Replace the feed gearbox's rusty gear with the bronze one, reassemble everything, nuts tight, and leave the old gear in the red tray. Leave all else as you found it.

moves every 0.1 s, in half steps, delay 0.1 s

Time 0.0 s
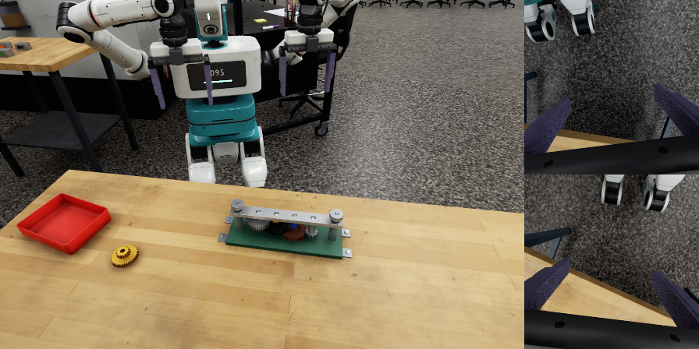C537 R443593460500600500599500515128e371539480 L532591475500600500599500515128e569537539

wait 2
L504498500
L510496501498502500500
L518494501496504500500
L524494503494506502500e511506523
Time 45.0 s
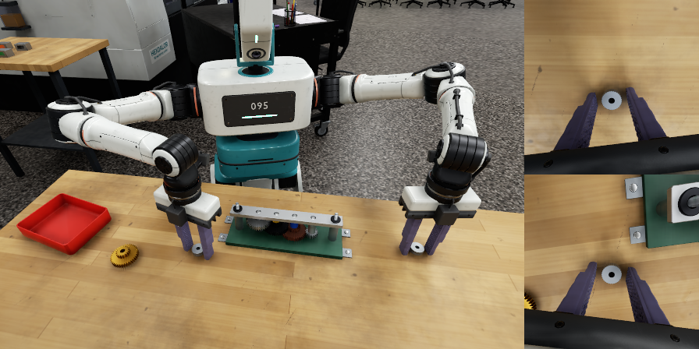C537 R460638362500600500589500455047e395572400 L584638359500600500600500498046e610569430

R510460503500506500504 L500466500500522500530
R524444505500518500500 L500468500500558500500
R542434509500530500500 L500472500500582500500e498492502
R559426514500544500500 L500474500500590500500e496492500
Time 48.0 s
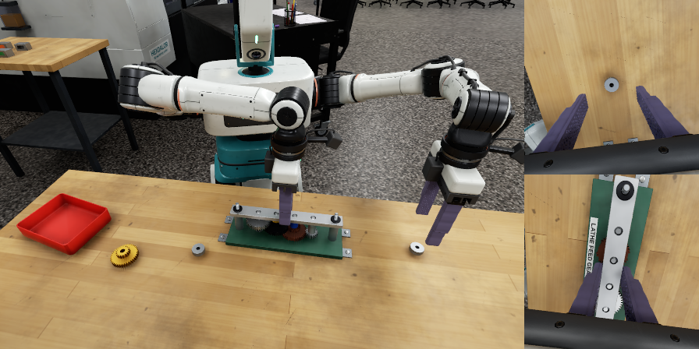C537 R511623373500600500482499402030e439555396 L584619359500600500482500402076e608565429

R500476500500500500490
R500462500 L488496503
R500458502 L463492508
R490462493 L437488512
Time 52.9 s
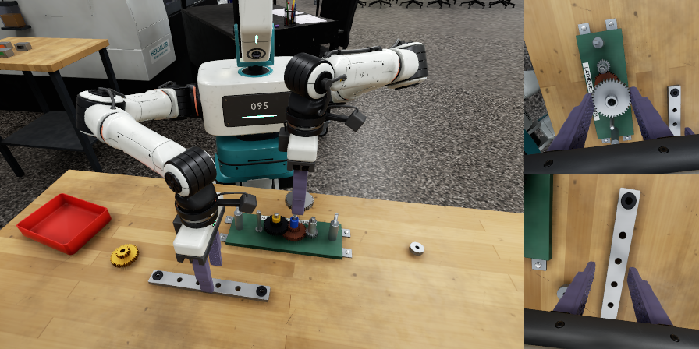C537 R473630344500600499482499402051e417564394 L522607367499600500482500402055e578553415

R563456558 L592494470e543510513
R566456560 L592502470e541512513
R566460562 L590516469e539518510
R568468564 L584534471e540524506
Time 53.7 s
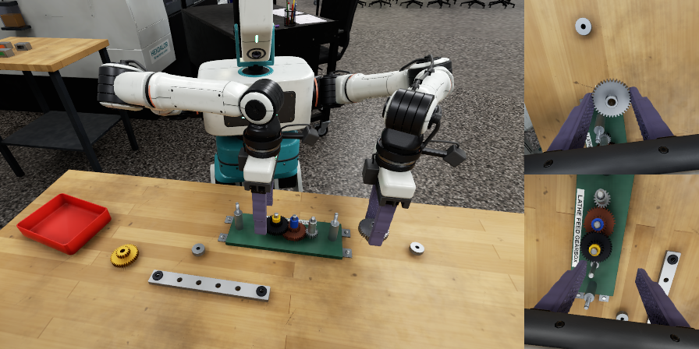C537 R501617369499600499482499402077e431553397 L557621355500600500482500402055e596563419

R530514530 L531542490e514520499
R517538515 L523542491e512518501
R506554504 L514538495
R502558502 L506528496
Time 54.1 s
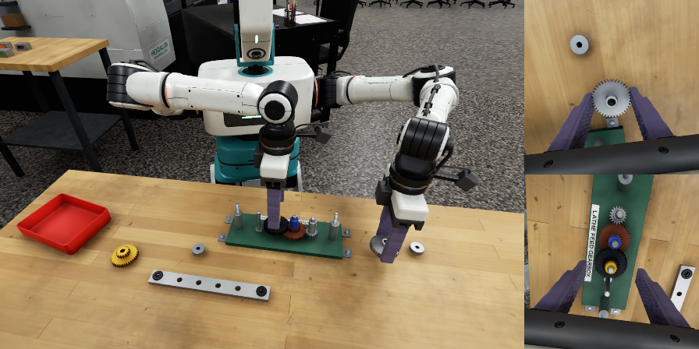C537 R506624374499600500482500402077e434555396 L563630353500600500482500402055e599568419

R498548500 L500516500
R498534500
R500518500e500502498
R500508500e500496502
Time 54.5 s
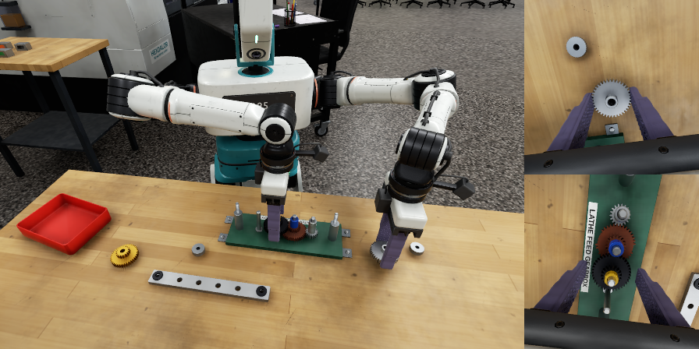C537 R505632374500600500482500402077e434558394 L563633353500600500482500402055e599569419

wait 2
L500498500
R500498500500500500460 L500500500500500500521
R500498500500500500460
R500500500500500500460
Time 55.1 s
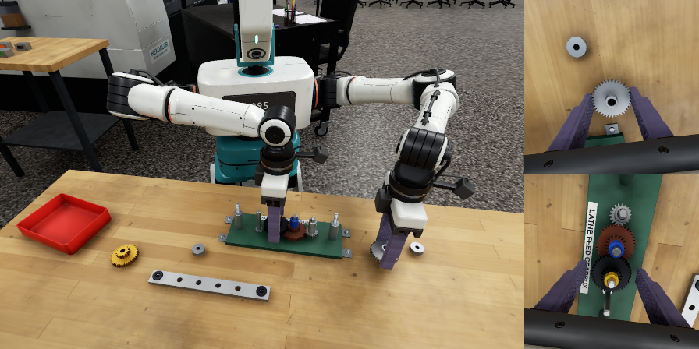C537 R505632374500600500482500402077e434557395 L563633353500600500482500402055e599569419

hold
hold
hold
R500500500500500500460
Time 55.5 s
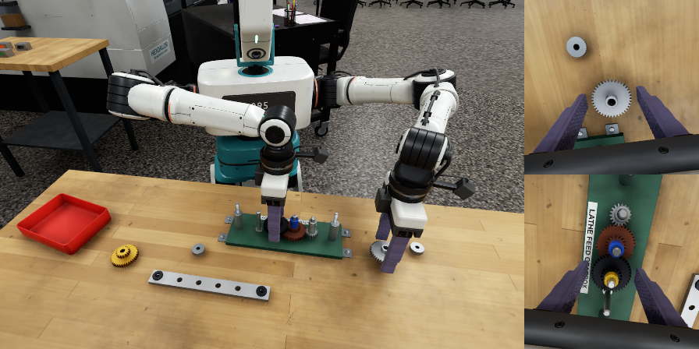C537 R505632374500600500482500402056e434557395 L563633353500600500482500402076e599569419

R500500500500500500490
R500490500500500500490
R500472500500500500490
R500454500 L500486500
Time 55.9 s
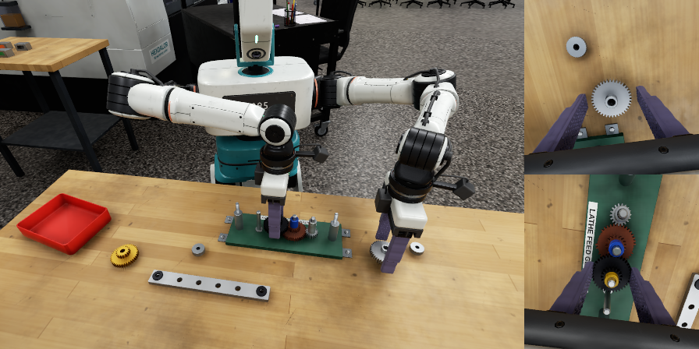C537 R505630374500600500482500402056e434557395 L563633353500600500482500402076e599569419

R500446500 L500464500
R500446500 L490448503500500500462
R500448500 L475444511
R488452501 L455444519
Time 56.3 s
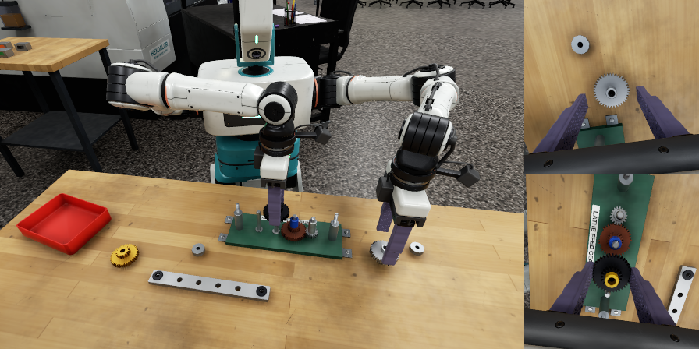C537 R505618374500600500482500402056e434553397 L560623354500600500482500402076e597565419

R468458500 L434448528e472464498
R442466500 L418460533
R418476503 L410478537
R406488502e413496517 L405492538
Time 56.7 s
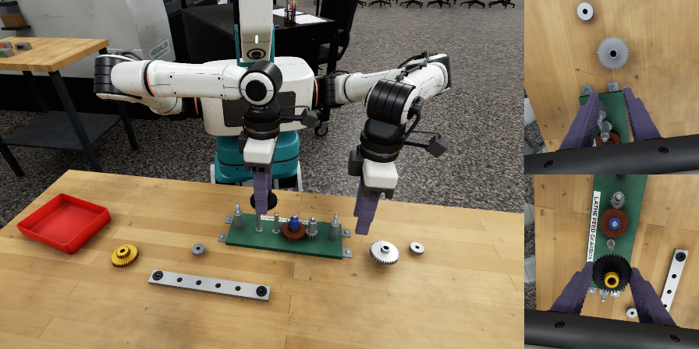C537 R493611374500600499482499402056e423550400 L543614361500600500482500402038e591559418

R404496502502500500500e413502521 L403496538
R404506504e414512523 L408502536
R406518504e416520523 L414506535
R410532502e420526523 L430514528
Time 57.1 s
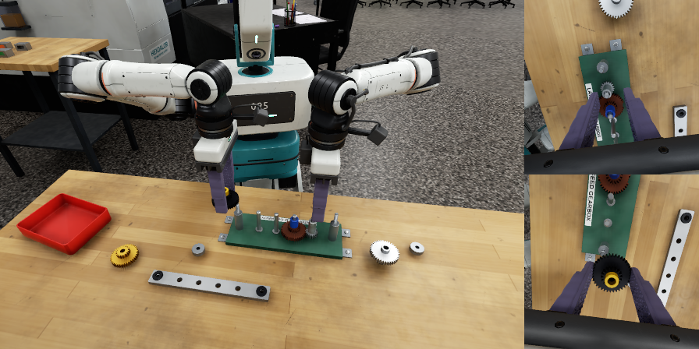C537 R472612375501600500482500402056e403553405 L523614369500600500482500402038e581556415

R414544501e426532524 L451528521
R420550501 L473544512
R424550501 L490552503
R432544502 L498548500
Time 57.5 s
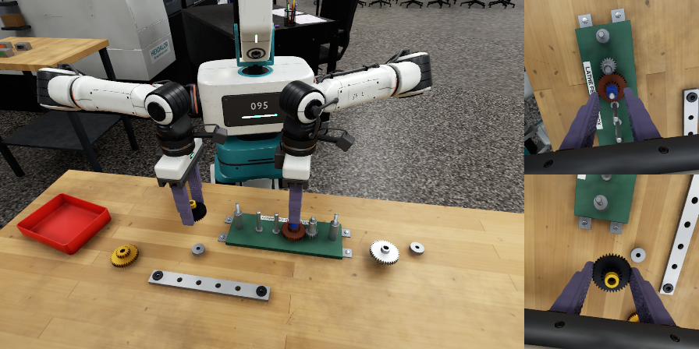C537 R456622375500600500482500402056e391559409 L515621372500600500482500402038e579557413

R444536503 L502536500e504510496
R458532501 L502522500
R468534502
R480532501
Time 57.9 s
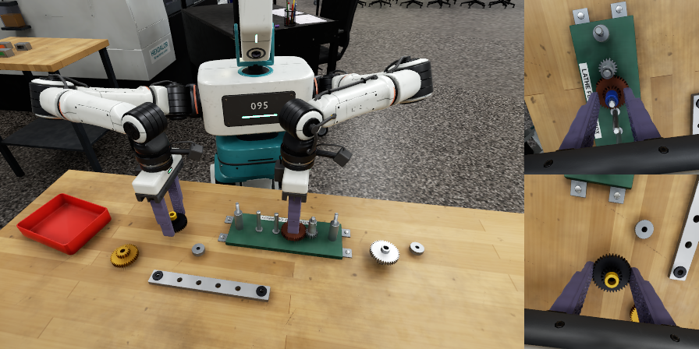C537 R443632375500600500482500402056e379567415 L516628372500600500482500402038e579560412

R492526500
R498516500
R500506500
R500500500
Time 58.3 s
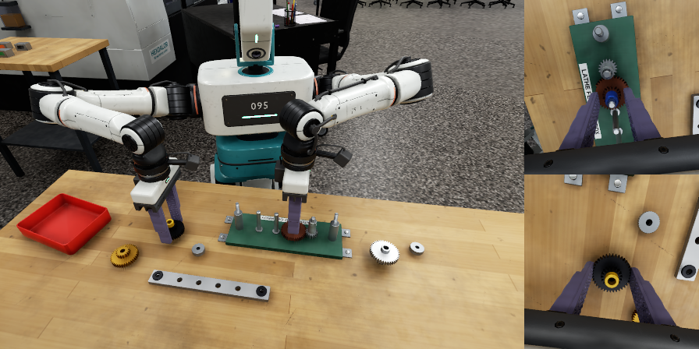C537 R442636375500600500482500402056e378569415 L516628372500600500482500402038e579560412

hold
hold
R500500500500500500521 L500500500500500500462
hold
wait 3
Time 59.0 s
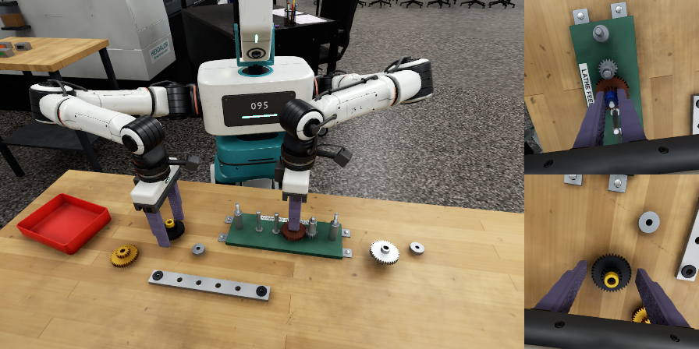C537 R442636375500600500482500402077e378569415 L516628372500600500482500402018e579560412

hold
R500492500 L500490500
R500476500 L500474500
R500462500e504480506 L500460500
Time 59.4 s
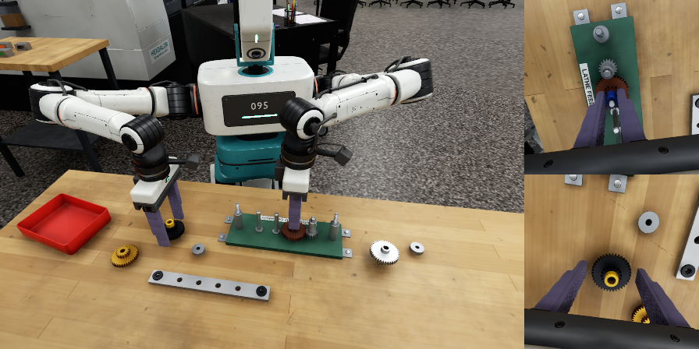C537 R442633375500600500482500402077e379568415 L516626372500600500482500402018e579559412

R500458500500502500500 L500454500
R512456501500502500468 L512456499
R530454500 L534462494
R554456497 L561470488e533490520
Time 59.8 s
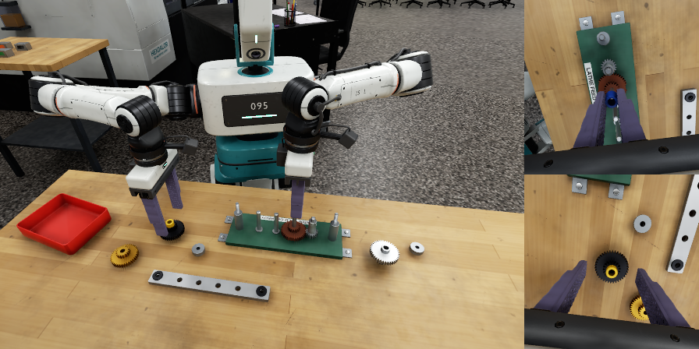C537 R444625375500600500481500402077e380565415 L518617372500600500482500402018e579556414

R576460495 L581478485e547496525
R590466496 L595488482e553504525
R596470496 L599496482
R596478496 L599504482
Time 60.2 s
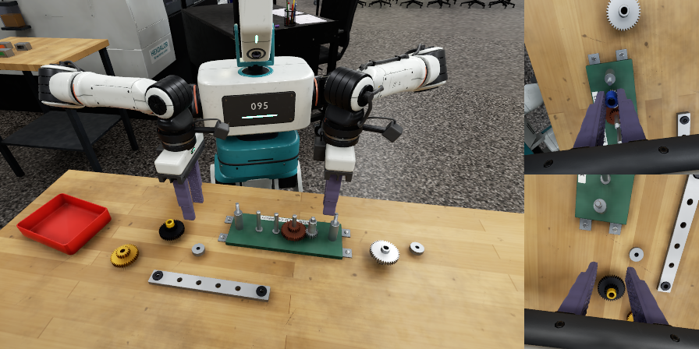C537 R464615374500600500481500402045e397555406 L539613368499600500482500402018e592557420

R596488496e582476471 L599512482
R599494494e586480475 L595516482
R599498494e588488477 L593520484
R599502494e589494479 L581518485
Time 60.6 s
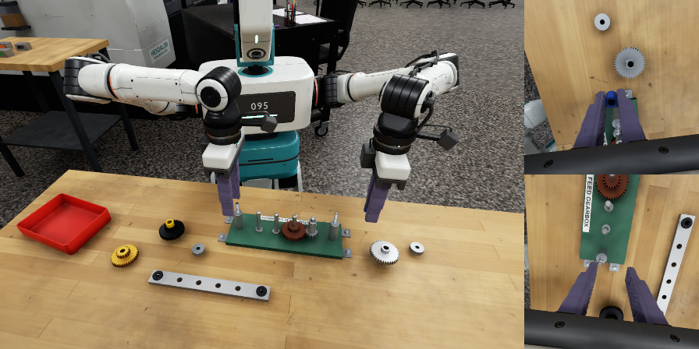C537 R486614373500600500481500402045e416551400 L560616364499600500482500402018e602562425

R598502496 L563512488
R592504498 L539508492500500498500
R580506497 L516504497
R566510496
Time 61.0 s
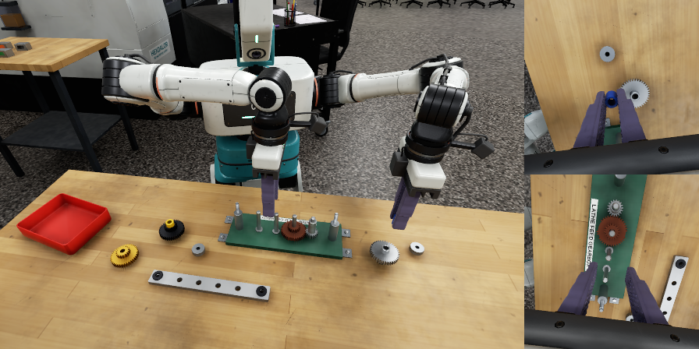C537 R506615372500600500481500402045e436552398 L570618362500600500482500402018e605564427

R556512495
R542524497
R522544499
R508554498
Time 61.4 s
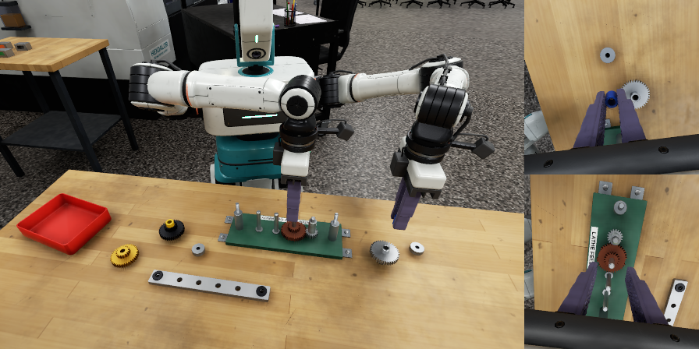C537 R515619372500600500481500402045e444554397 L570618362500600500482500402018e605564427

R502556498
R500546500
R498534500
R500520500
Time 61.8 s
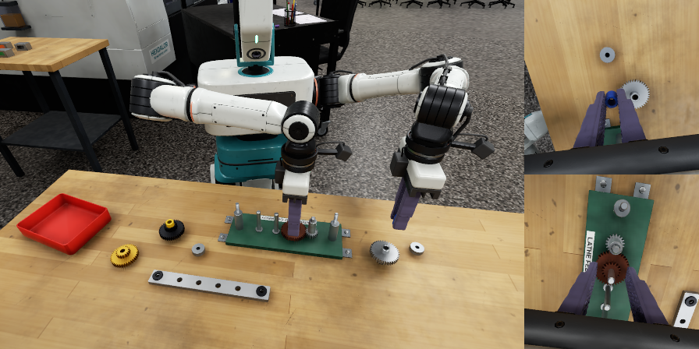C537 R516631372500600500481500402045e444559394 L570618362500600500482500402018e605564427

R500508500
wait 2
R500500500500500500460
R500500500500500500460
R500500500500500500460
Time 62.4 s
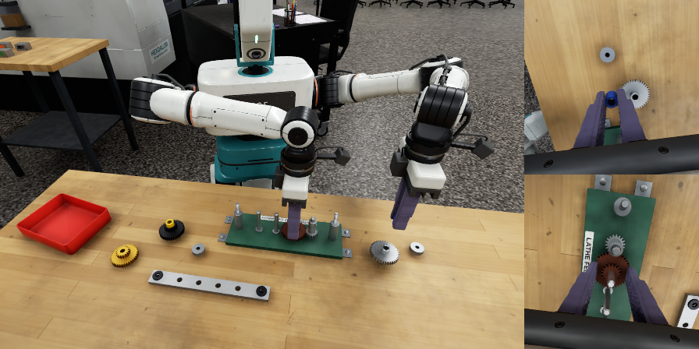C537 R516632372500600500481500402045e444560394 L570618362500600500482500402018e605564427

hold
R500500500500500500460
R500500500500500500475
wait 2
R500490500
